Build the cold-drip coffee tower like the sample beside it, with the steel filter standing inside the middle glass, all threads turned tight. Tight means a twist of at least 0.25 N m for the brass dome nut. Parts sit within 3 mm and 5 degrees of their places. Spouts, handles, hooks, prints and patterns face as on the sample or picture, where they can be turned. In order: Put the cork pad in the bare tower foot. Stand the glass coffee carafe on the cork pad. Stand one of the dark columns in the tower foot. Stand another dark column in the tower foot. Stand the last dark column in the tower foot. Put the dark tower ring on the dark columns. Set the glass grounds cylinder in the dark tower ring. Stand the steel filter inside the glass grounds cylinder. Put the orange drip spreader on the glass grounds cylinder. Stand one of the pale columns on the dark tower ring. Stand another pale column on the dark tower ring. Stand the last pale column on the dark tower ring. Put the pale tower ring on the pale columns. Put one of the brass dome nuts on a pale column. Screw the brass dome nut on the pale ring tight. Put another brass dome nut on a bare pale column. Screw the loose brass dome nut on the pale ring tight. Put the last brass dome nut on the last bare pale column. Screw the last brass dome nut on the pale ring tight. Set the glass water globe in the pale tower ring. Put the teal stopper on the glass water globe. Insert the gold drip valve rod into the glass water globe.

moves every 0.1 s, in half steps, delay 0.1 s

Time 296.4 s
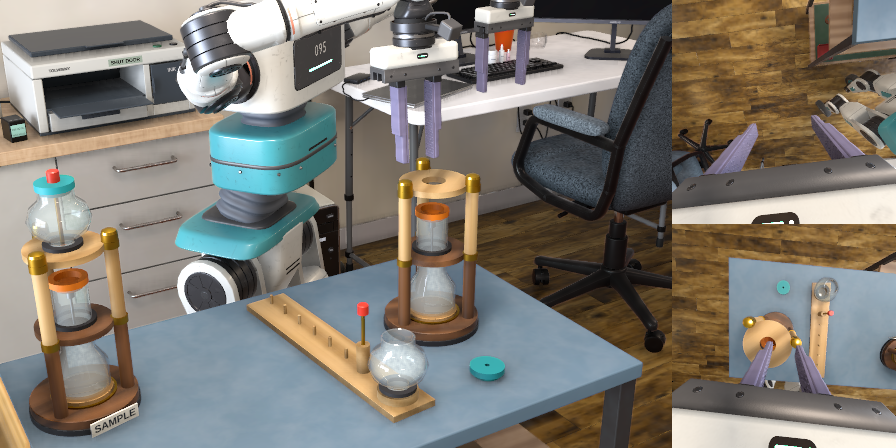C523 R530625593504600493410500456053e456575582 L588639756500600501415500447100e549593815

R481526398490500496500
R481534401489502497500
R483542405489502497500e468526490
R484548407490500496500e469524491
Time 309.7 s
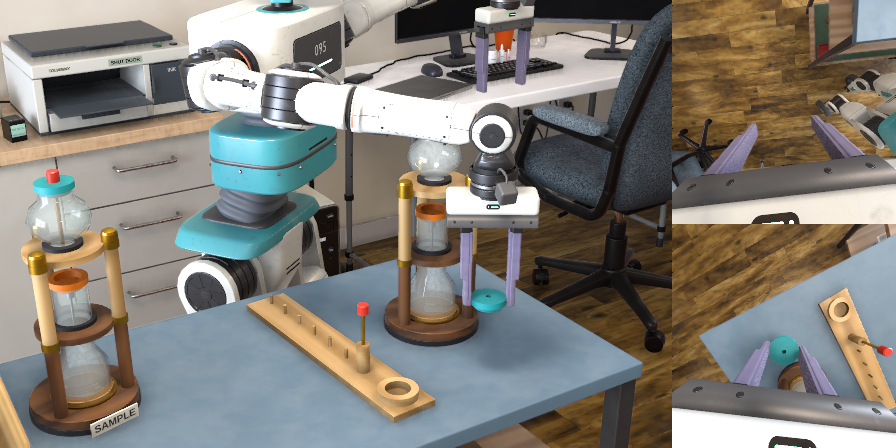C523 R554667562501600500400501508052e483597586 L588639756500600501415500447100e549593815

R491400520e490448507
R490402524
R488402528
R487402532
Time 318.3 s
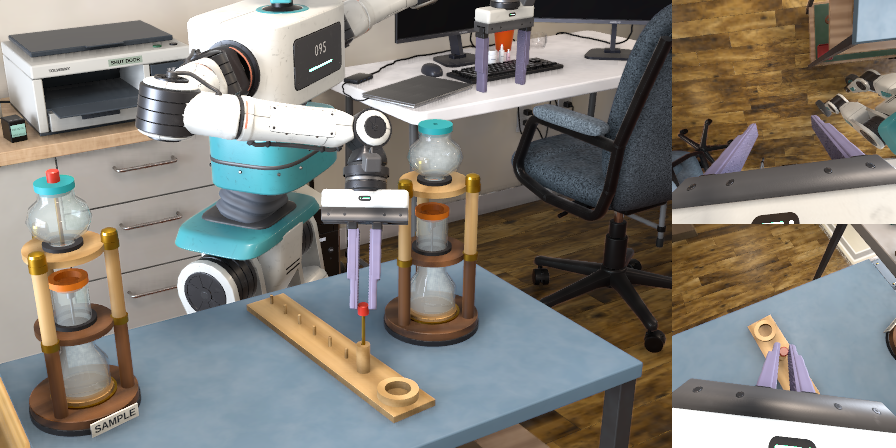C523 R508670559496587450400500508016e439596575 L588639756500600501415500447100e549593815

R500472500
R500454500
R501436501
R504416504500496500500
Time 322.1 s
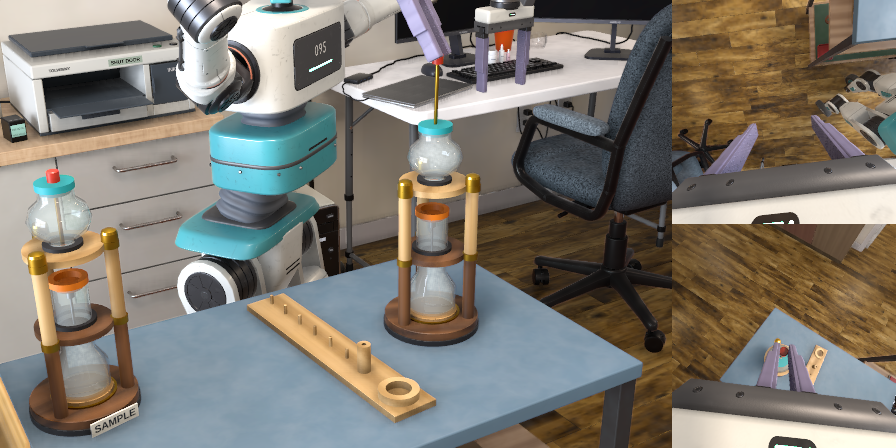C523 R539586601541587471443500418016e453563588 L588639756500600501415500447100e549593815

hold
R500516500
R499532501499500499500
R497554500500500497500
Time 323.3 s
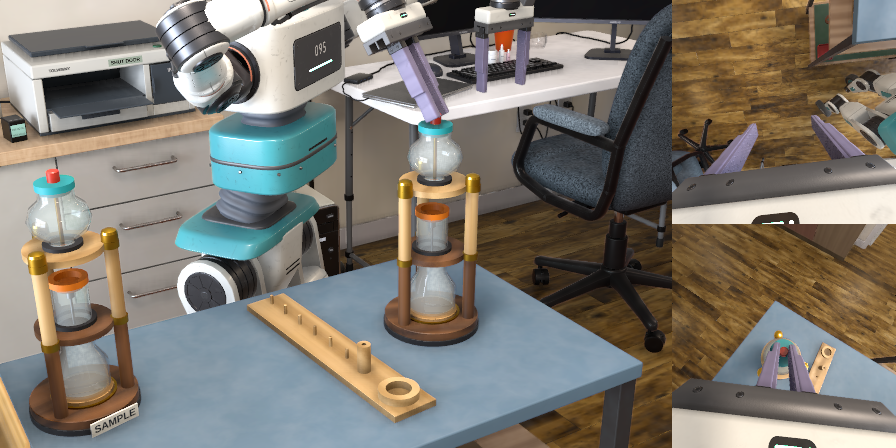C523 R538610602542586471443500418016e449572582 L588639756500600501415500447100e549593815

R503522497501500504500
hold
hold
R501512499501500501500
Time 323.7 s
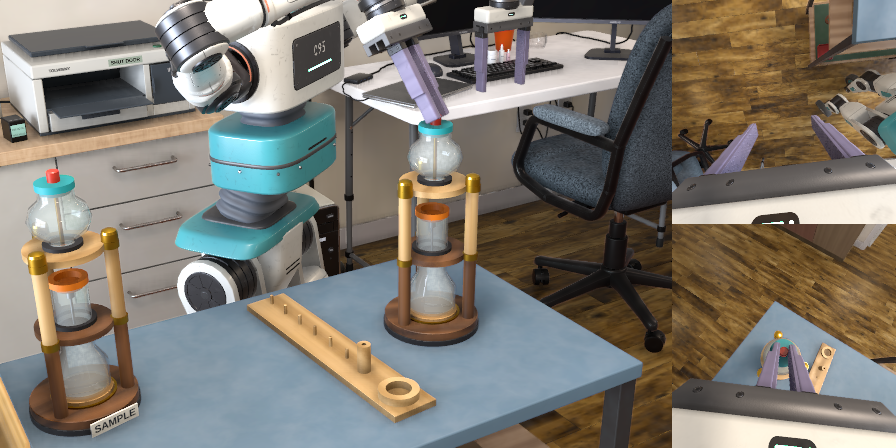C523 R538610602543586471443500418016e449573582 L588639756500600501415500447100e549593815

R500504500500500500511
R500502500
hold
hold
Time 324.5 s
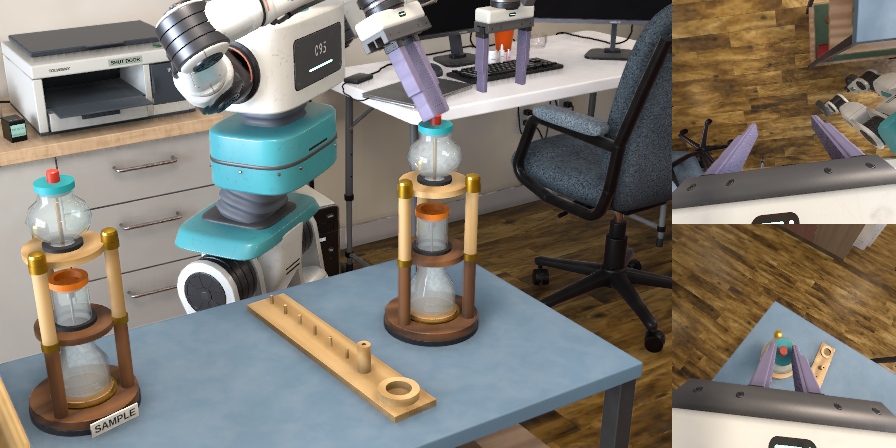C523 R538608602543586471443500418027e449572582 L589639756500600501415500447100e549593815

R454440528500500500520
R435444536
R420458542e463484508
R418474542e459488507
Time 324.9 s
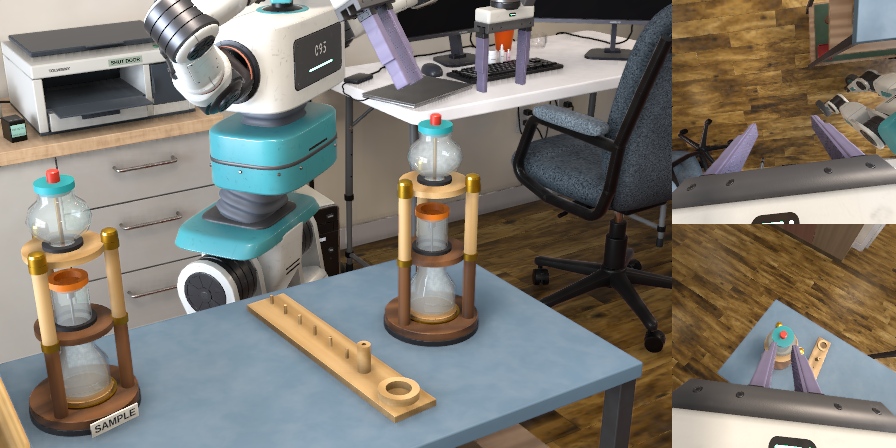C523 R526597609543585471443500418027e445569584 L589639756500600501415500447100e549593815

R422484537e462494504
R440490528
R464494518
R484498510
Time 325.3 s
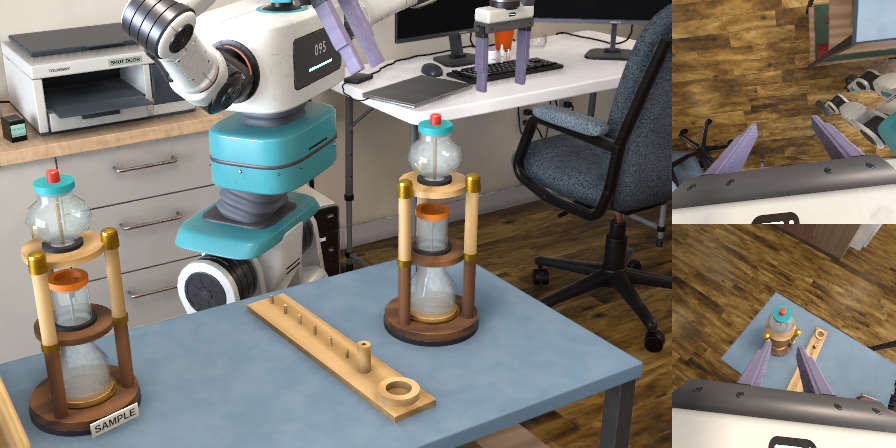C523 R511593616543585470443500418047e437567585 L588639756500600501415500447100e549593815

hold
hold
hold
hold
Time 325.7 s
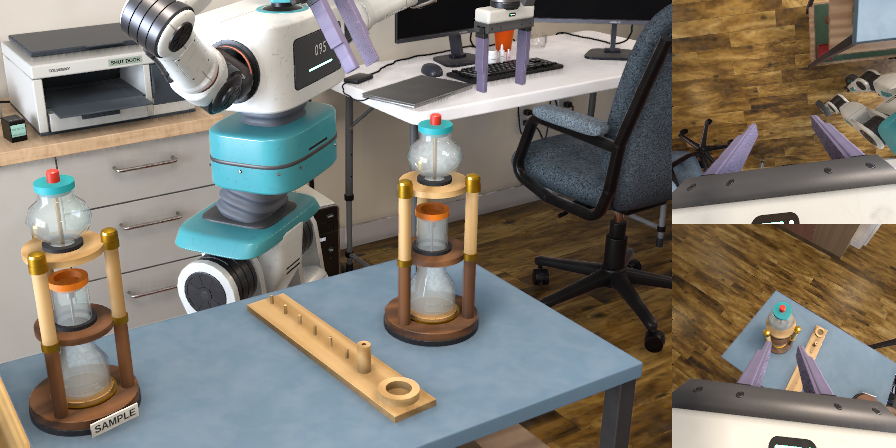C523 R510593617543585471443500418047e436567585 L588639756500600501415500447100e549593815

R500500500
hold
hold
hold
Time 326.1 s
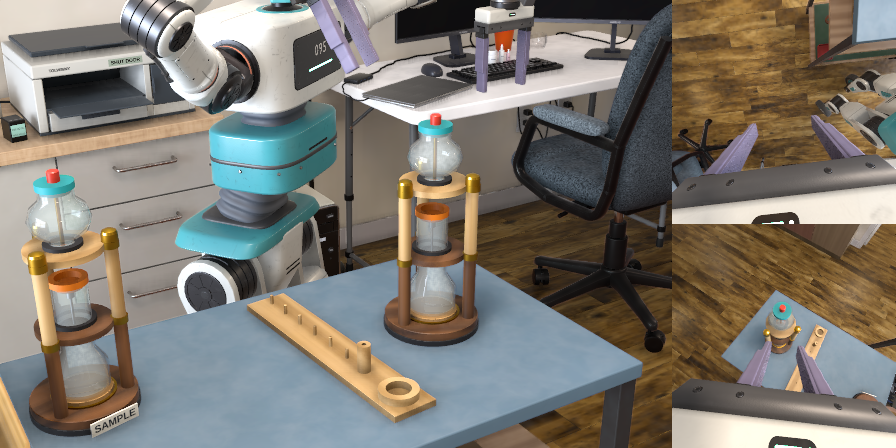C523 R510593617543586471443500418047e436567585 L588639756500600501415500447100e549593815

done
